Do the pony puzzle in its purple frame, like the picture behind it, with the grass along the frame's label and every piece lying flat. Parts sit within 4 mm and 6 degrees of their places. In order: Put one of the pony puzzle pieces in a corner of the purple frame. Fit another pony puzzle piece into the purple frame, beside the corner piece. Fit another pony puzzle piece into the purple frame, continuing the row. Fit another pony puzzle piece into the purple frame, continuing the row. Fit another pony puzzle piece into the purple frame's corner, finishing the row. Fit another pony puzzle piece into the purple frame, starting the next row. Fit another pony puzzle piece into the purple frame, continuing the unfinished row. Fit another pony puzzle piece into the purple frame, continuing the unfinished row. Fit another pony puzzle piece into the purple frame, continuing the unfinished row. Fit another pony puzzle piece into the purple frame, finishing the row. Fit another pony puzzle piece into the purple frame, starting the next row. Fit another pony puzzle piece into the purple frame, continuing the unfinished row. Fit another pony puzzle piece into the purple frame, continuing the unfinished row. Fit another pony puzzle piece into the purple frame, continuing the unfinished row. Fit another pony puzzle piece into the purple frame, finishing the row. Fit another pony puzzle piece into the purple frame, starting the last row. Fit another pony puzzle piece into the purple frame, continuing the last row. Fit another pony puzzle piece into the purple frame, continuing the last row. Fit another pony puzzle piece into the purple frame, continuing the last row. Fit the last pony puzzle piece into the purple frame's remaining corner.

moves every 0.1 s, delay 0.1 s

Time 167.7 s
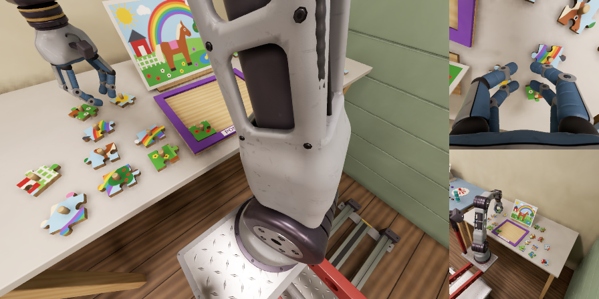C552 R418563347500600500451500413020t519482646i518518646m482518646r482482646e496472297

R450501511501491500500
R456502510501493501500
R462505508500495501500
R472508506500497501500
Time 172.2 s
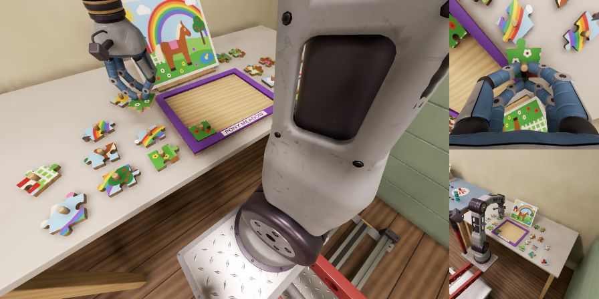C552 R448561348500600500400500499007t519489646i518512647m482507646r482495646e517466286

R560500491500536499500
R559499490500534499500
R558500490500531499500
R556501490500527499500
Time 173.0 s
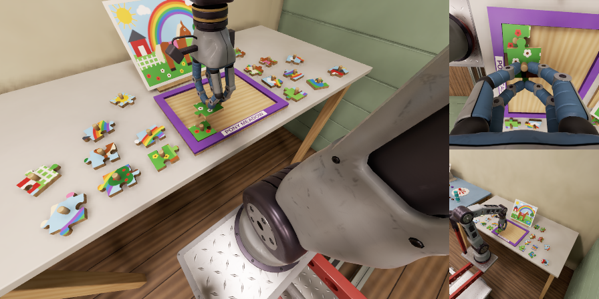C552 R497562339499600500439500579007t519489646i518512647m482507646r482495646e537466260

R508518499
R503514500
R500508501
hold
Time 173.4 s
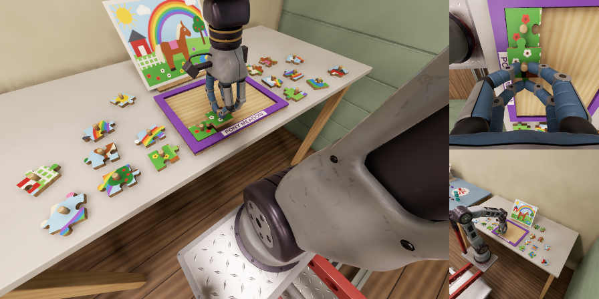C552 R502569339500600500442500582007t519489646i518512647m482507646r482495646e536466260

R500500500
hold
hold
R501502500
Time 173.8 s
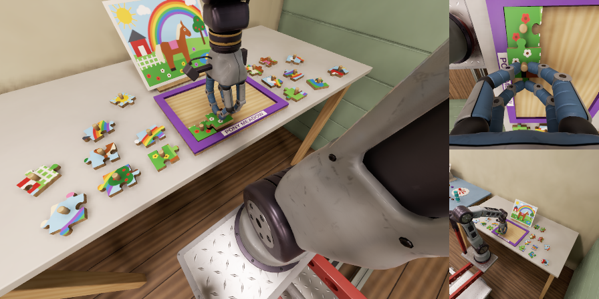C552 R502570339500600500442500582007t519489646i518512647m482507646r482495646e536466260

R501503501
R501504501
R500504500
R500503499
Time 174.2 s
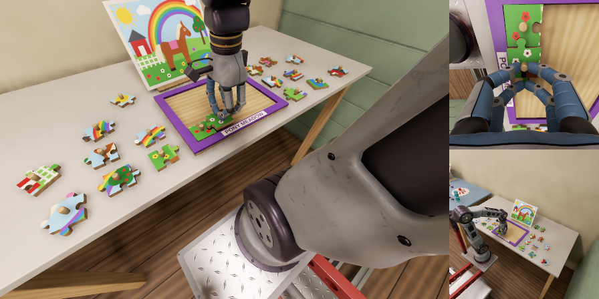C552 R502571339500600500442500582007t519489646i518512647m482507646r482495646e535466261

R500503500
R500503500
R500504500
R500504500
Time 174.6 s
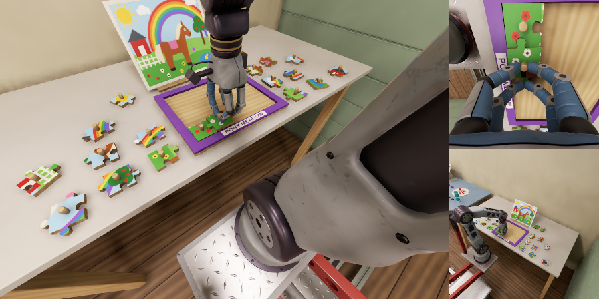C552 R502572339500600500442500582007t519489646i518512647m482507646r482495646e535466262

R500505500
hold
R500502500
hold
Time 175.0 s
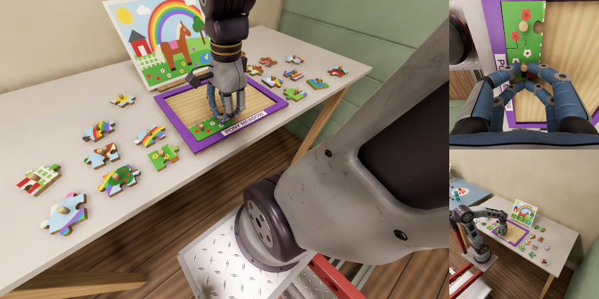C552 R502574339500600500442500582007t519489646i518512647m482507646r482495646e535466262

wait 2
Rt500503499i500495499m500496499r500504499
Rt500501500i500499500m500499500r500501500
Rt500499500i500501500m500501500r500499500
hold
Rt500499499i500501499m500501499r500499499
Rt500499500i500501500m500501500r500499500
Rt500495500i500505500m500505500r500495500
Rt500493500i500507500m500509500r500490500
Rt500495500i500508500m500508500r500490500
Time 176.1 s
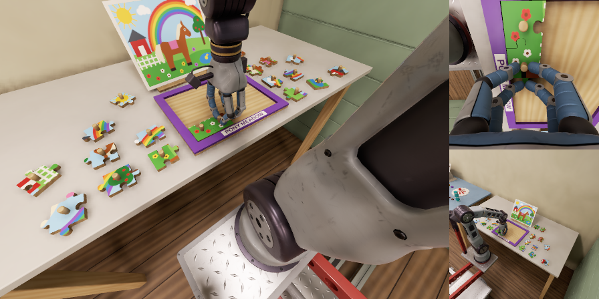C552 R502574339500600500442500582012t519486647i518514646m482509646r482492646e535466263

Ri500505500
Rt500501500i500501500
Ri500498500m500501500
R500496500i500497500
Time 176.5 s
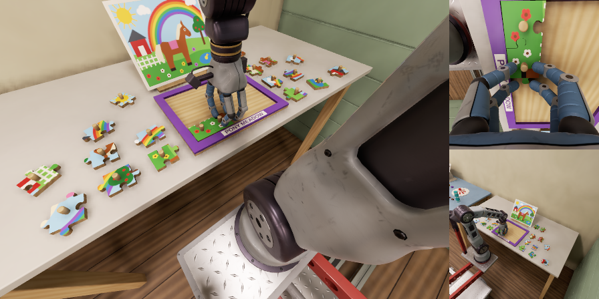C552 R502574339500600500442500582024t519482646i518521646m482517646r482483646e535466263

R500489500
R496482496
R489479491i500499500
R478482483500499500500
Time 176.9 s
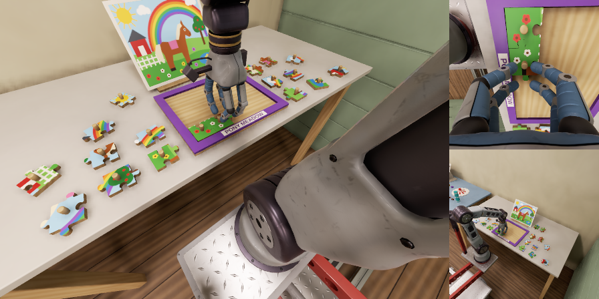C552 R501569338500600500442500582020t519482646i518519646m482517646r482482646e536466260

R468490475500498500500
R462496469500498500500
R460499468500498501500
R461501469499498501500
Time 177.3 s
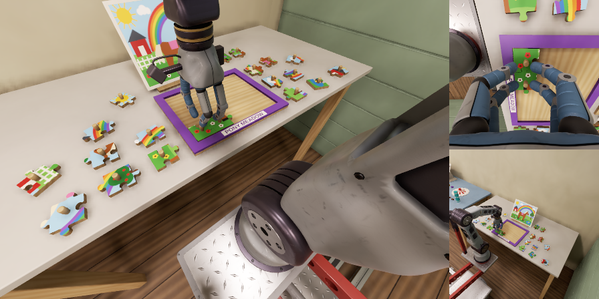C552 R488565327501600501440500580020t519482646i518518646m482517646r482482646e542467258

R464501471499498501500
R469502475499498501500
R473502479
R479504484
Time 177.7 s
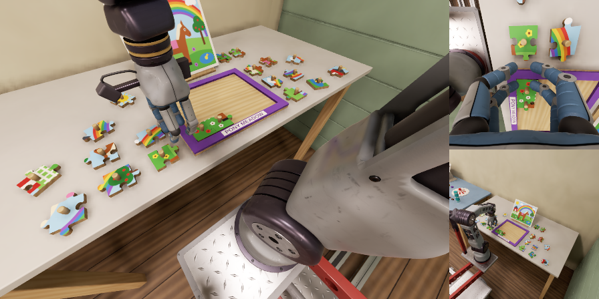C552 R474565316500600501438500578020t519482646i518518646m482517646r482482646e545467264

R486507489
R493507494
R497504497
R499501499
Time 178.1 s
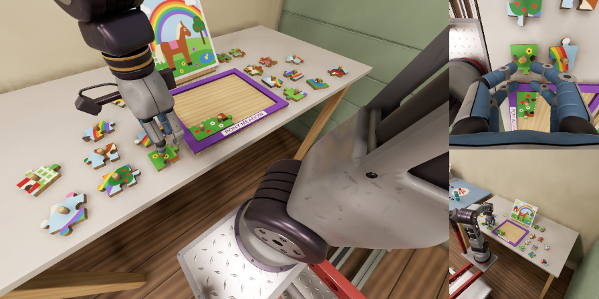C552 R469567312500600500438500578020t519482646i518518646m482517646r482482646e543466268

hold
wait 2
R499506500500499500500
R499513500
R499517500
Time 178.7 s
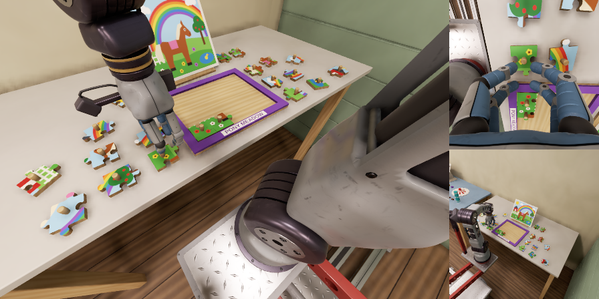C552 R468568312500600500438500578020t519482646i518518646m482517646r482482646e542466268

R500516500t500501500i500499500m500499500r500501500
R500514500t500505500i500495500m500496500r500505500
R500511500
R500507500t500505500i500495500m500496500r500505500
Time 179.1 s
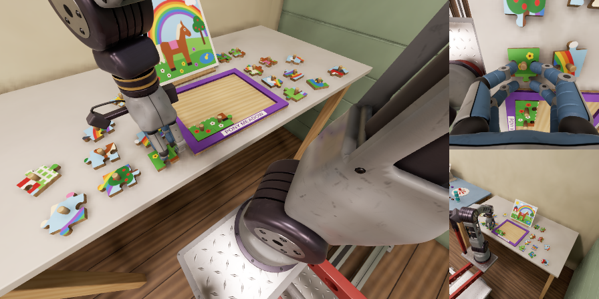C552 R468575312500600500437500578017t519484646i518517646m482517646r482483646e539465270

Rt500505500i500495500m500496500r500505500
Rt499500500i500495500m500496500r500505500
Ri500501500m500496500r500505500
Rt500500499i500501499m500496500r500505500
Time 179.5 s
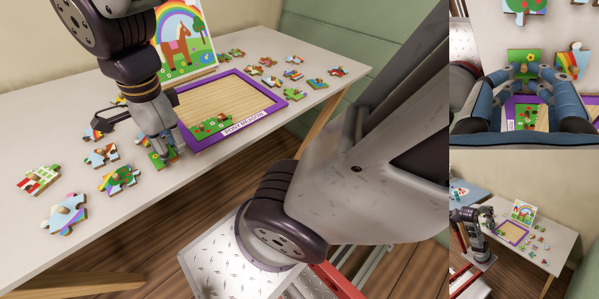C552 R468576312500600500437500578010t519487647i518513647m482512646r482489647e538465270

Ri500501500m500496500r500505500
R500500500m500496500
Rt500501500i500499500m500499500r500502499
Rt500505498i500493497m500494497r500506496
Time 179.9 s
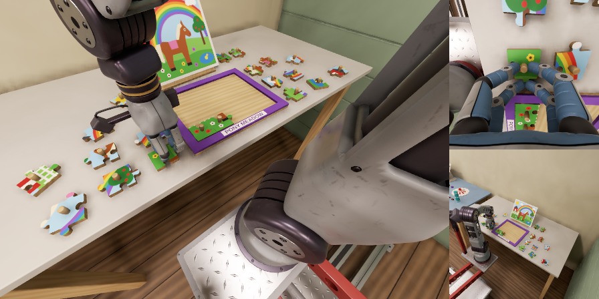C552 R468576312500600500437500578011t518487646i518514647m482508647r482494647e538465270

Rt500506498i500492497m500493496r500508496
Rt500506498i500492497m500492496
R500499500m500493497
R500492500
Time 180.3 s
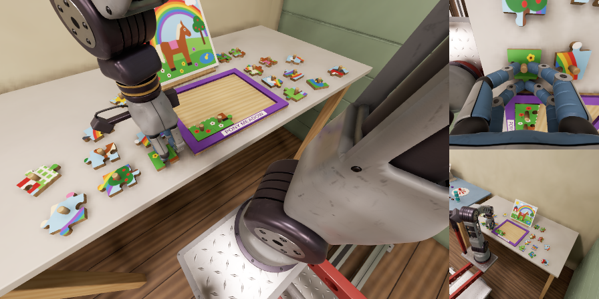C552 R468577312500600500437500578008t518488646i518512646m482507646r482495646e538465270

R501483501500499500500t500503499i500495498m500496498r500505498
R506473506500492499500t500502499i500496499m500497499r500504498
R512469513500484499500
R522474523500474500500
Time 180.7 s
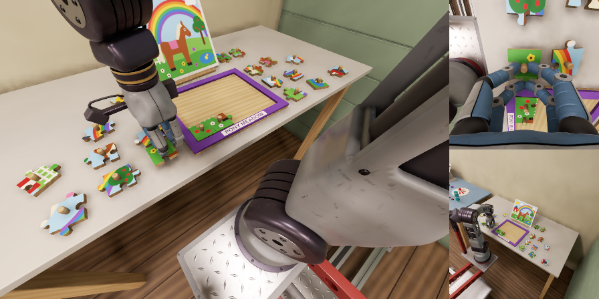C552 R468572312500600500436500577008t518488646i518512646m482507646r482495646e541466268

R530484530500465500500t500503499
R533493533500461500500t500504499i500495498m500495498r500505498
R531498532500459499500i500494498m500494498r500506498
R530500530501459499500t500505498i500493497m500493497
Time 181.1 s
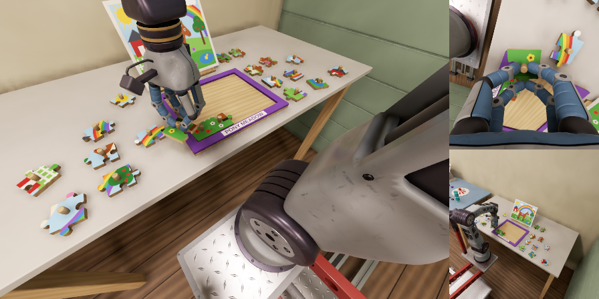C552 R480562324499600500408500539008t518488646i518513646m482508646r482495646e543467262

R530500529501459499500i500492497m500492497r500508497
R531500529501460499500t500506498
R532501530501461499500t500505498
R533503529501465499500
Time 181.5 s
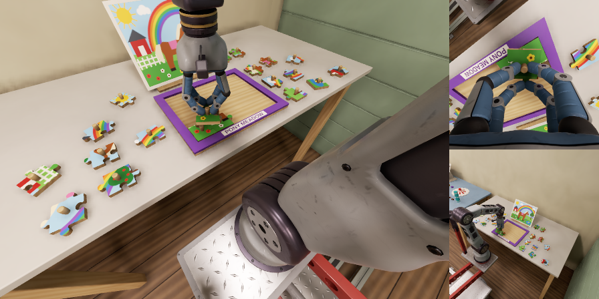C552 R492562336500600500402499482008t518489646i518512646m482507646r482495646e538466260

R531505526501472499500
R524510520500482499500
R517514514500491499500
R509516507501496500500
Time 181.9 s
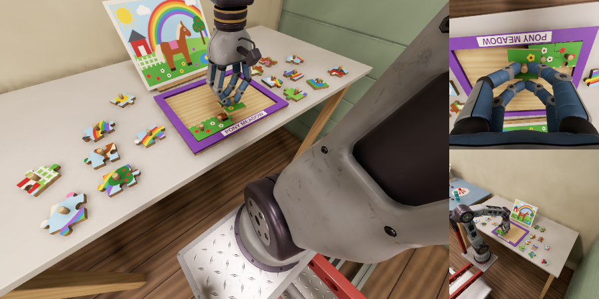C552 R505564346500600500416499445008t518489646i518512646m482507646r482495646e533466263

R503514502i500493498m500493497r500507497
R500508500t500503499i500496499m500496499r500504499
R500503500500500499500
R500500500i500495498r500504498
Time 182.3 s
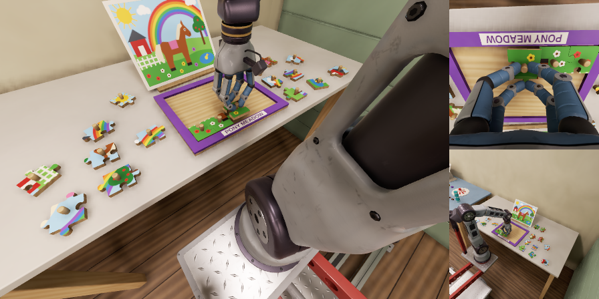C552 R507570348499600500419500442008t518489646i518513646m482507646r482495646e532465266

hold
hold
hold
R500502500500499500500
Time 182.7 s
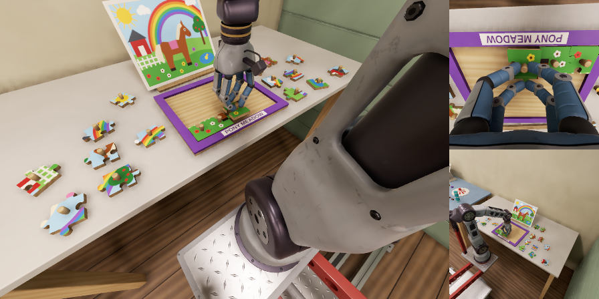C552 R507570348500600500419500442008t518488646i518513646m482508647r482495646e532465267

R500504499500498501500
R500505499
R500504500
R500503500
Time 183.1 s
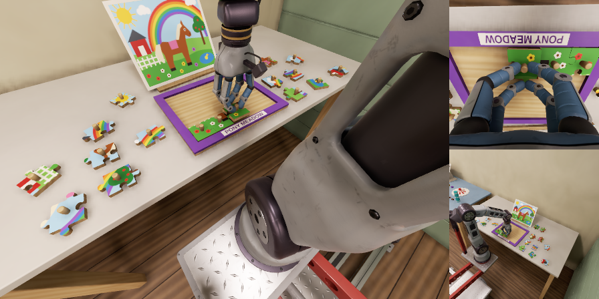C552 R507571348499600500420500441008t518488646i518513646m482508647r482495646e532465267

R500503500
R500503500
R500504500
R501504500
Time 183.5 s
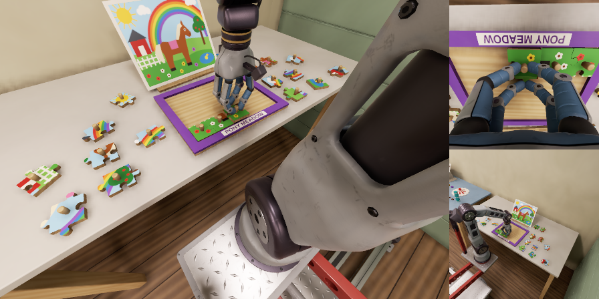C552 R507572348499600500420500441008t518488646i518513646m482508647r482495646e531465268

R501504500
R500503500
R500502500500499500500
hold
